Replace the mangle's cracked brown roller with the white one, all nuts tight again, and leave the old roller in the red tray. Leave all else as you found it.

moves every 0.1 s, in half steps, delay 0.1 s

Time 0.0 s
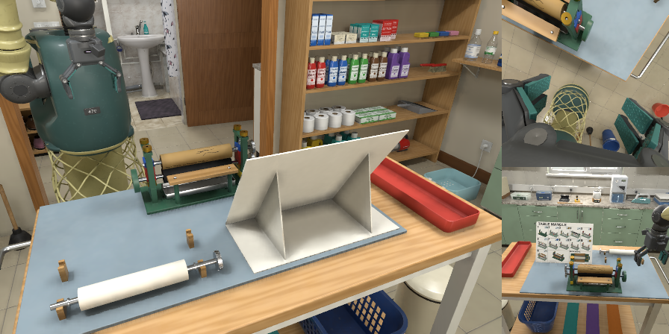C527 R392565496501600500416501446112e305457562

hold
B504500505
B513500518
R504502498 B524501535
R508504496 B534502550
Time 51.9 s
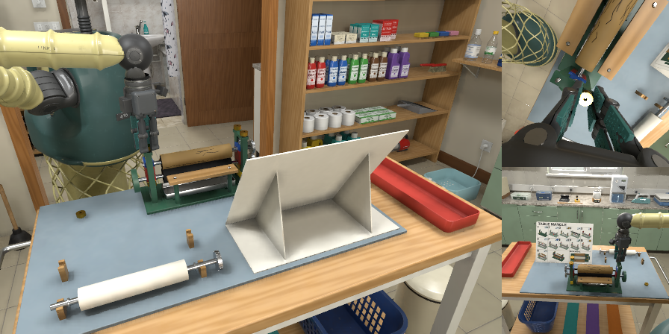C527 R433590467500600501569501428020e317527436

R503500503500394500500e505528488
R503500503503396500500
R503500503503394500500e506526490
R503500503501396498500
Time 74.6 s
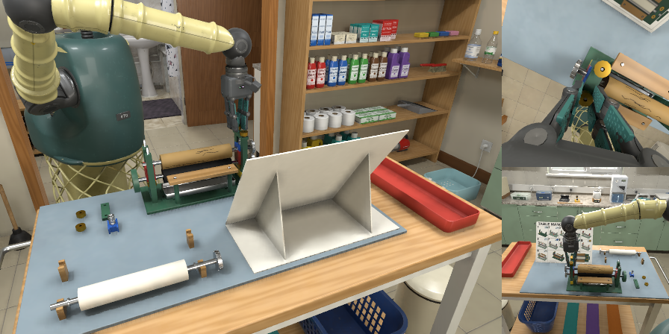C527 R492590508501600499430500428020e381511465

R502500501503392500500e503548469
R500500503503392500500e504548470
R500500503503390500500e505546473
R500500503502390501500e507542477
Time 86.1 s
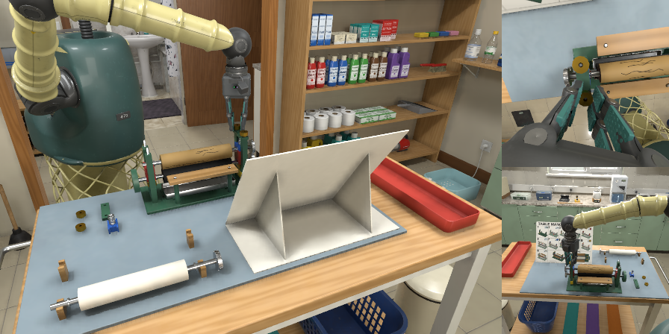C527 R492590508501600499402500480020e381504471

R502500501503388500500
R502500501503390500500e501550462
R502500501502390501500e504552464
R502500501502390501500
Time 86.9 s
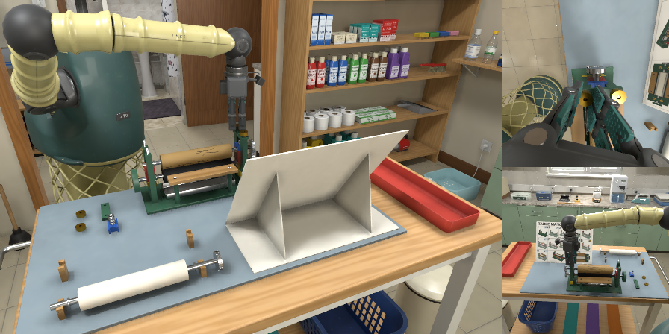C527 R492590508500600500517500401020e382521459

R503500503502394501500e508542481
R503500503503394500500
R502500501503394500500e504536485
R500500503500396500500e507538485
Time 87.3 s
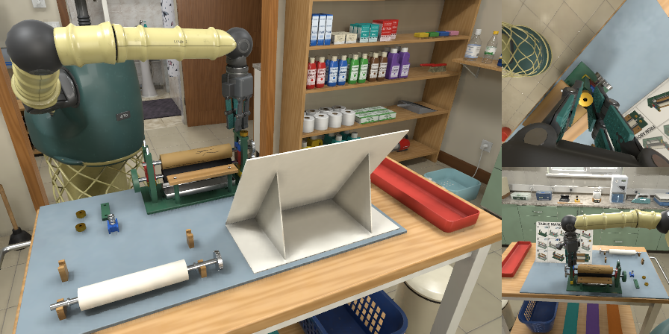C527 R492590508499600501587501451020e384530455

R500500503500396500500
R503500503503394500500e508530491
R503500503503394500500e508534491
R503498503502396501500e508534491
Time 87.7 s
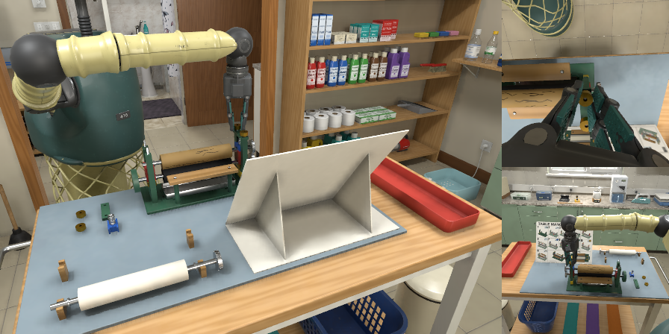C527 R492590508499600500599501517020e385535453

R503498503500396500500
R502498504501396498500e506528492
R502498501501404498513
R502498501502438501500
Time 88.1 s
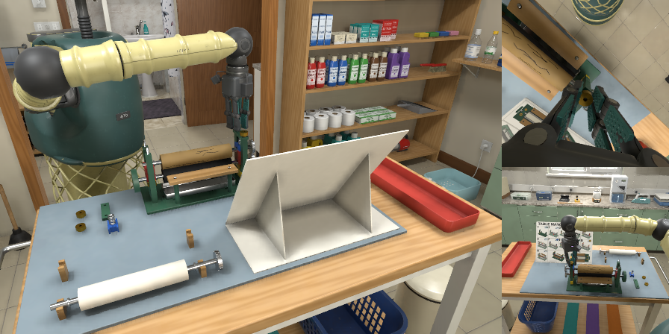C527 R492590508499600500559501581020e387541451

R500500503500474500500
hold
hold
hold
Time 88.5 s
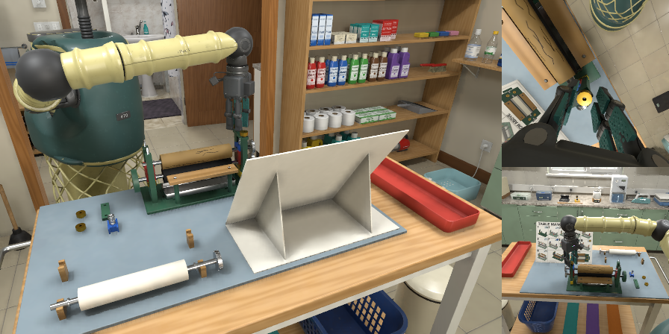C527 R492590508499600499542501591033e387543451

hold
R500500503500542500500e502498501
R502500501500586500500
R500498500500604500500e495476506
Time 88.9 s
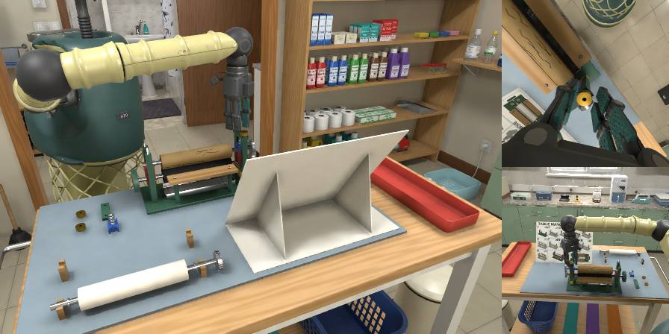C527 R492590508499600500568501574033e387541452

R499498502500606500500
R499500502500604500500e492474506
R500500500498604499500e495478506
R500500500498604499500
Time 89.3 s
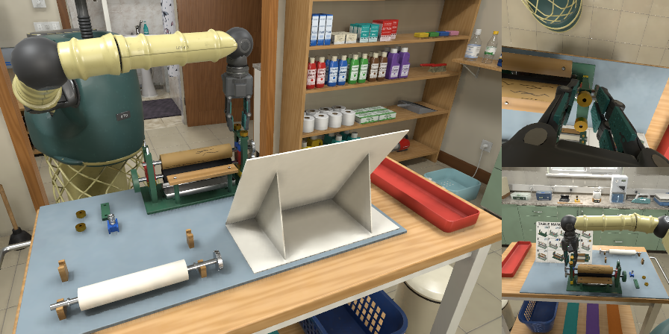C527 R492590508499600501599501514033e386537453

R500498500500604500500e494470510
R499496502500604500500
R500500500500606500500e494470510
R500500500498604499500
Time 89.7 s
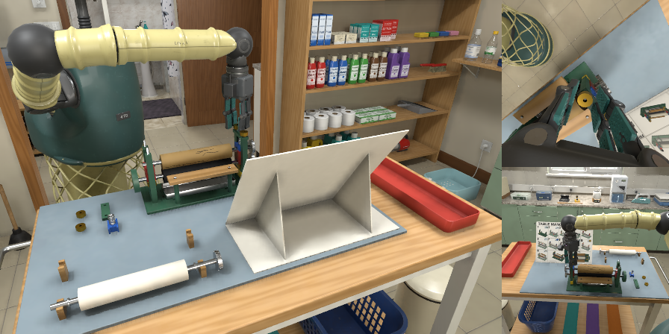C527 R492590508500600501580501441033e384530455

R500500500498604499500e494468513
R499498502500608500500
R500498500500608500500e493464518
R500498500498610499500e493462520
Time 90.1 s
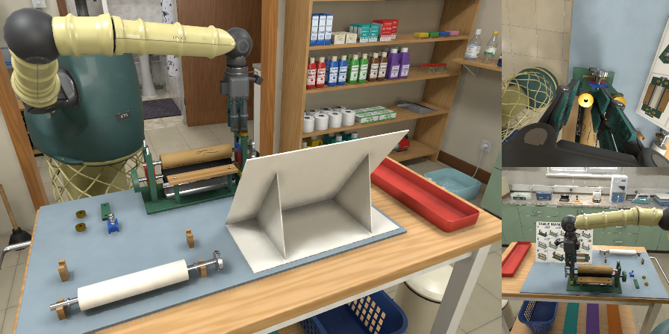C527 R492590508500600501514501401033e383523458

R500498500498610499500
R500500500500610500500e497458526
R500498500500608500500e497462526
R500500500500610500500e496460530
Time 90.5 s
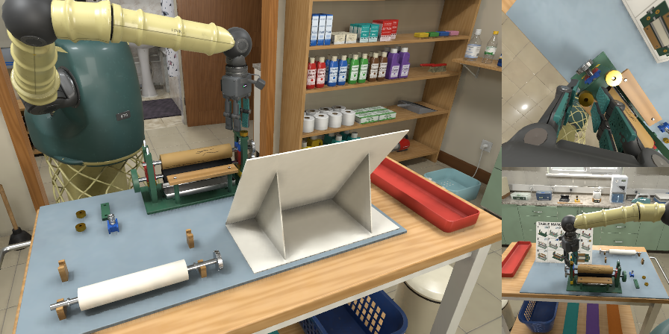C527 R492590508501600500438500422033e382514463

R500500500498610499500e497456534
R499498502498612499500
R500498500498612499500e498452543
R500498500500614500500
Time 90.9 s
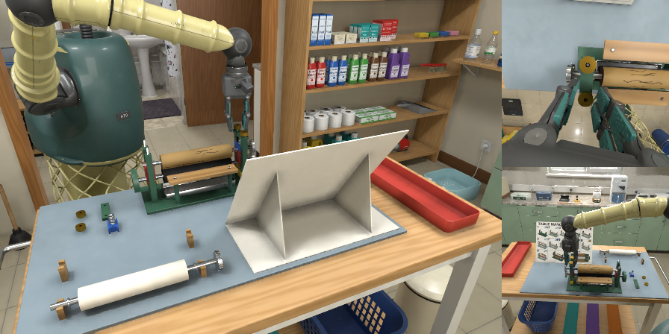C527 R492590508501600499400501493033e381504471

R500498500500614500500e503454549
R500498500498590499485
R499500502498548499500
R500500500500492500500e500506494
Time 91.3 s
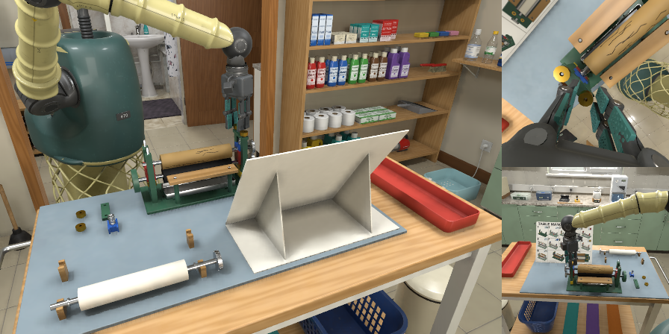C527 R492590508500600499420501560023e381495481

R500500500502432501500e498534462
R500500500502396501500e497546448
R500500500500384500497e498550446
R502500501500384500500
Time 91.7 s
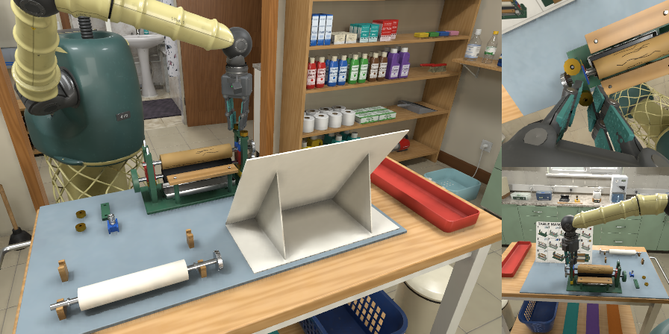C527 R492590508501600499400501503020e381502473

R502500501502386501500e502552454
R502500501502388501500
R502500501503388500500e501550462
R502500501503388500500e502552463
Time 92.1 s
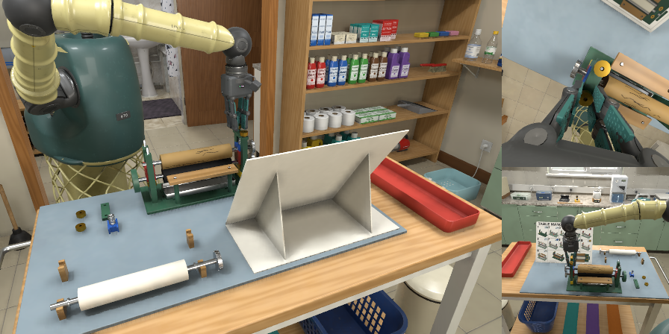C527 R492590508501600500430500428020e381512465

R502500501502390501500e506550468
R502500501502390501500
R502500501503390500500e505544475
R502500501503388500500e507544477
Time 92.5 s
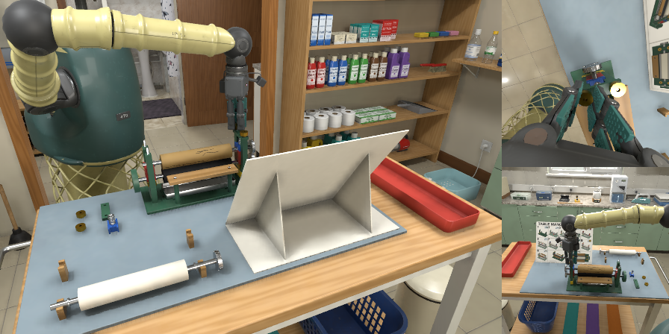C527 R492590508500600500494500400020e382519460

R502500501502390501500e508544478
R503500503500392500500
R503500503501392498500e506538484
R502500501503394500500
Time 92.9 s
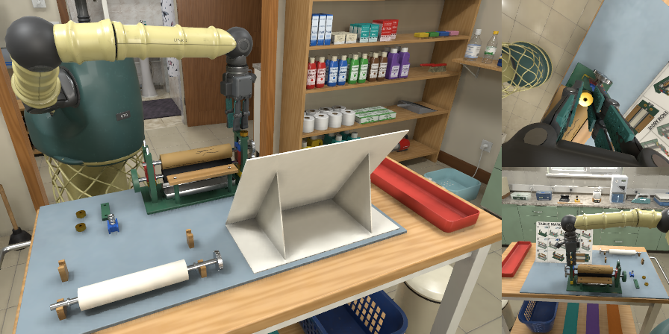C527 R492590508500600500574500433020e384529455

R502500501502394501500e506536487
R500500503500394500500e509538486
R502500504503394500500
R503500503503394500500e508530491
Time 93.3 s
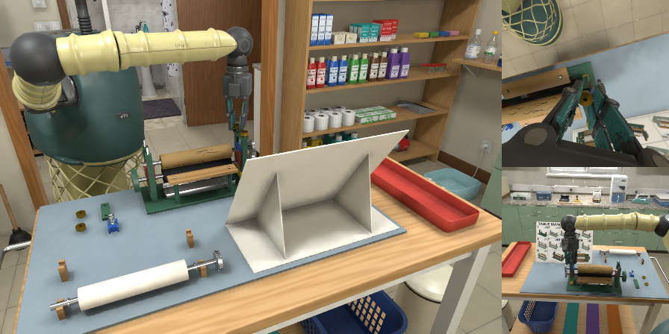C527 R492590508499600500600501505020e386536453

R502500504500394500500e508534491
R503500503500394500500
R503500503502394501500e505526494
R500500503502400501500
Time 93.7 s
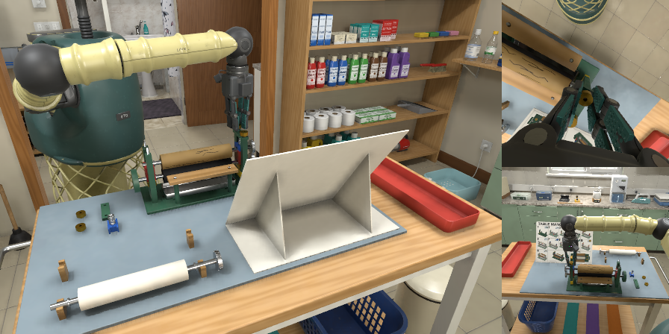C527 R492590508499600499567501574020e387541452

R502498501502436501500e504518495
R502494501501472498500
R500496503501492498500
R500498503
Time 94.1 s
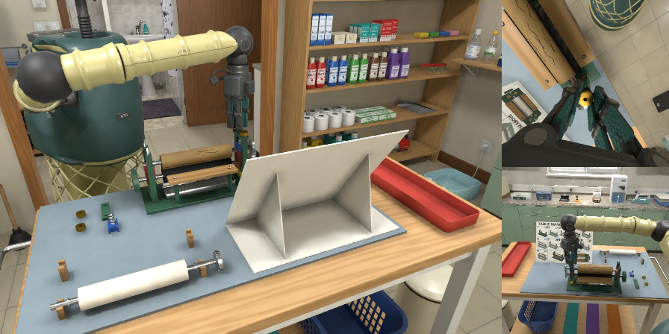C527 R492589508499600500543500591020e387544451

hold
hold
R502478501500510500490
R509458502500524500490
R538462511498558499490e527472530
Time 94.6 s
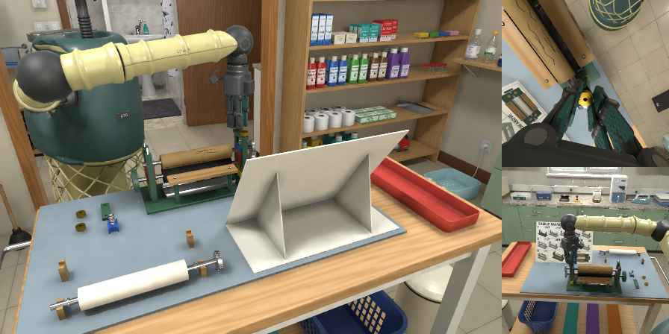C527 R492586508499600500547500588020e388541452

R570480517498590499500e554476548
R591494519500606500500e566476561
R595496520498608499500e568476568
R590498521497608497500e567482569
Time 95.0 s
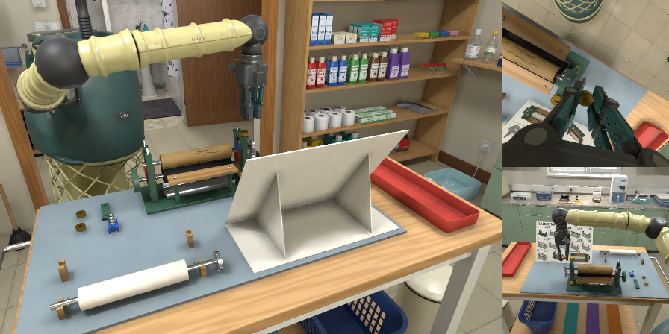C527 R507582512498600501591501541019e401536465

R590500521497608497500e566486571
R588510519500608497500e563494568
R582518517498608499500e558502567
R569528514497608497500e549504560
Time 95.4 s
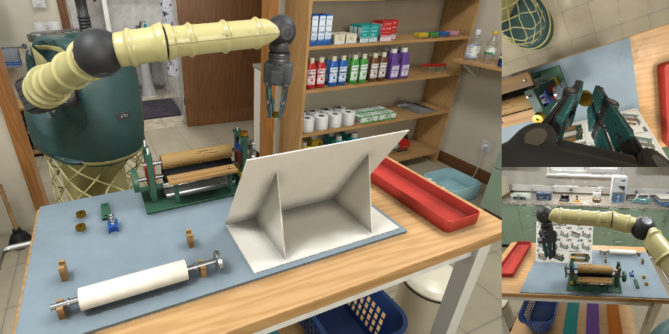C527 R524583516499600501596502473019e411534477

R558538512497608497500e541508550
R546550510498608496500e534514537
R538560508498610499500e527518530
R527568505498606499500e520518520
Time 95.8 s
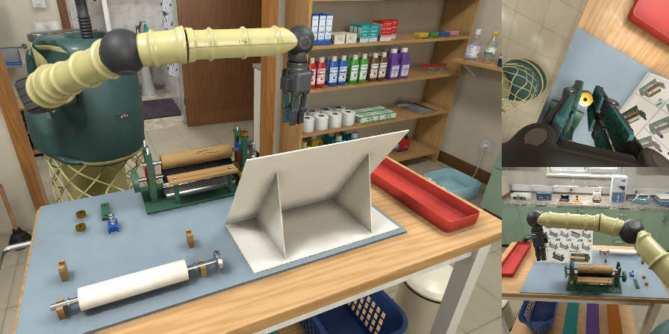C527 R538592519500600501538501407019e422538490

R517576504498604499500
R507584504498602499500e506486524
R500590500500604497500e505472528
R498590499500604497500
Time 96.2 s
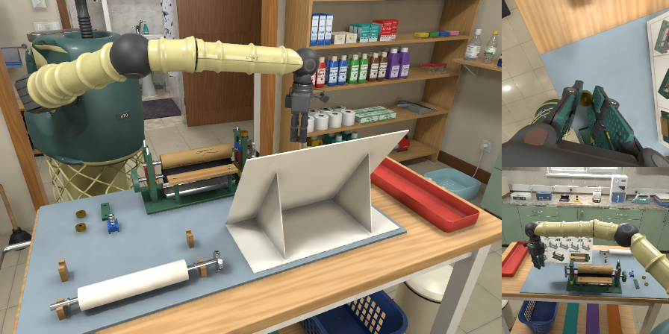C527 R541608520500600500471500404019e425538494

R497592497498604499500
R500580497500584500500
R500560500500558500500e510518506
R499542502498530499500e507518498
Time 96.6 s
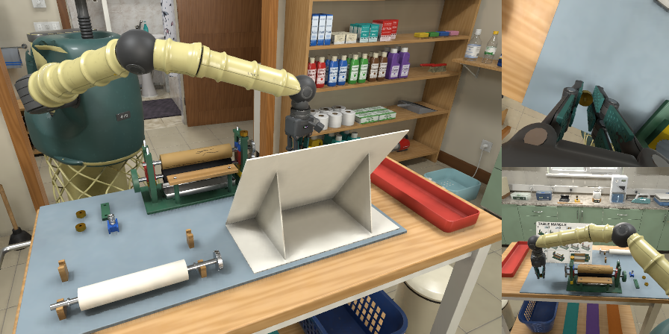C527 R541628520500600500413500451019e427539498

R497534500498512499522
R500522500
hold
hold
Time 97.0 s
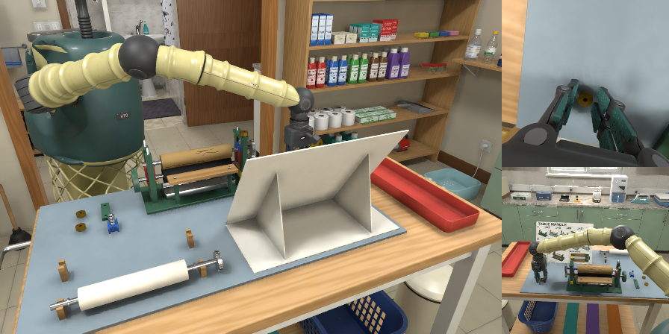C527 R541634520501600499408501460042e428541498

hold
hold
R500468500
R500434500500504500500
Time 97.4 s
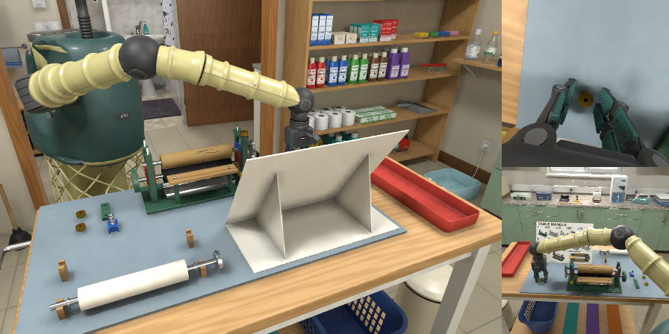C527 R541634520501600499408500460042e428540498

R500404500500516500500e485456508
R499394502500530500500e484450513
R500384500500544500500e485442521
R498378499500554500500e482440527
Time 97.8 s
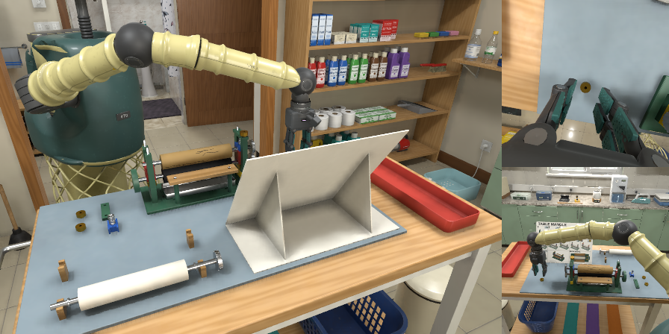C527 R541613520501600499403501475042e424528501

R485378493500564500500e475434521
R466386482500570500500e460424511
R437410466500572500500e438416490
R411434454500574500500e418410473
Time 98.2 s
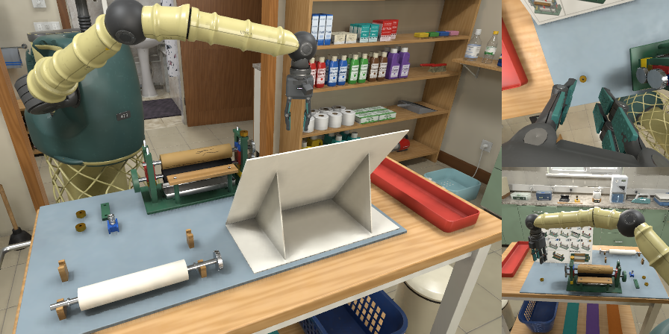C527 R536588517501600499403501523042e415512503

R396460447500570500500e407414464
R390482444502562501500e406426463
R389496443502558501500e406434466
R391502443500556503500e411442472
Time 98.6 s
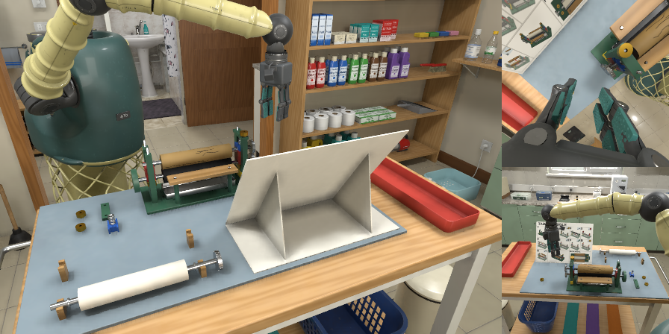C527 R514581505501600499426501567042e395495495

R409508452500546503500e427456481
R433514467500532503500e449472486
R466516484499516502500
R490512494500506500500
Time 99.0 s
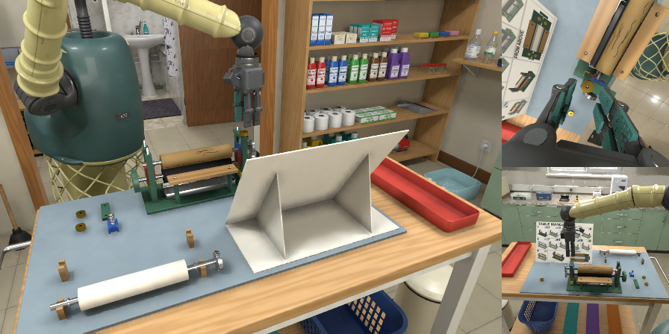C527 R498582497500600499448501585042e384488492

R500508500
hold
hold
hold
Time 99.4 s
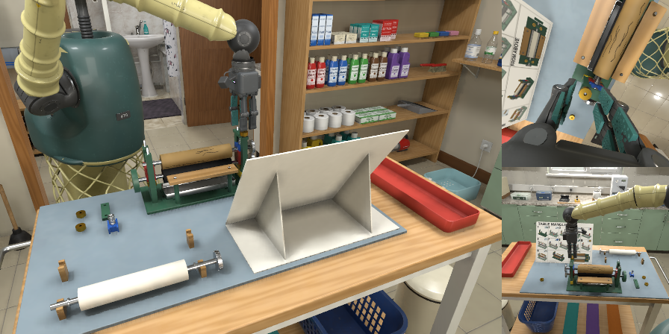C527 R497584496500600499450501587042e383488491

R502514501499500502495
R502528501
R502532501
R502524501
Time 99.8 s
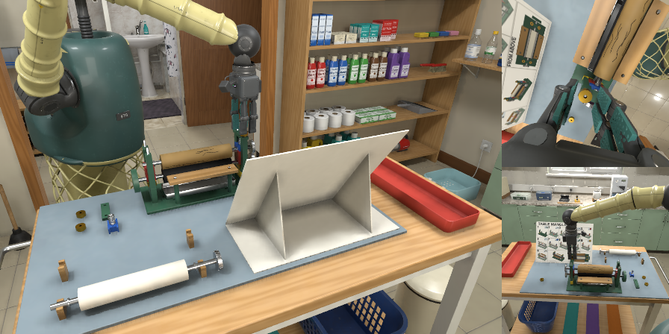C527 R497589496499600499450501587037e385489492

R499512502
hold
hold
R500498500500500500475
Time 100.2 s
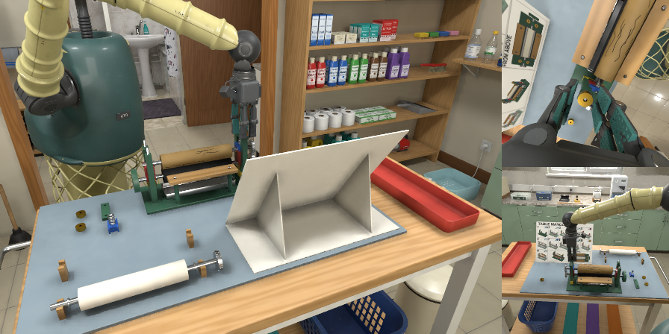C527 R497590496500600499450501587037e385490492

hold
R500500500
hold
hold
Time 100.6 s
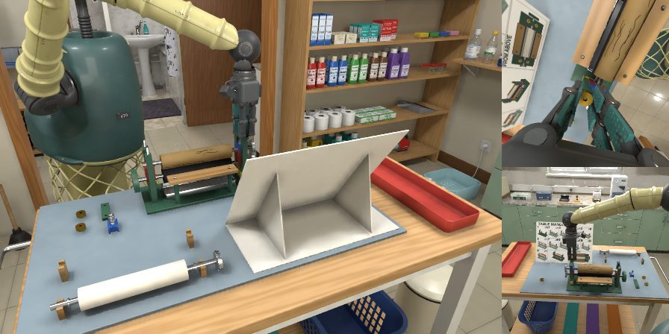C527 R497590496500600499450501587020e386490492

hold
R500500500500466500500e493516474
R502502501500430500505
R502502501503402500500e489536444
R502502501503388500500e490544437
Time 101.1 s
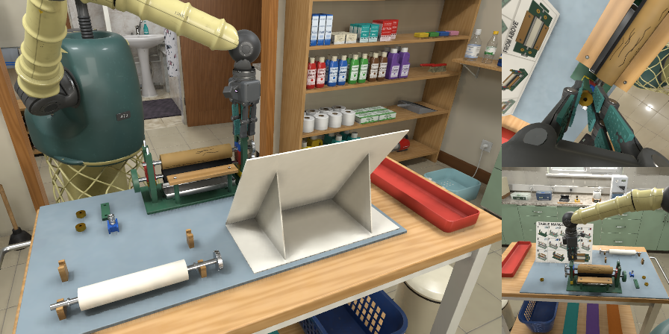C527 R497590496500600498431501572020e385492487

R502502501502382501500e490548437
R502502501502384501500
R500502503502384501500e494550448
R502502504502384501500
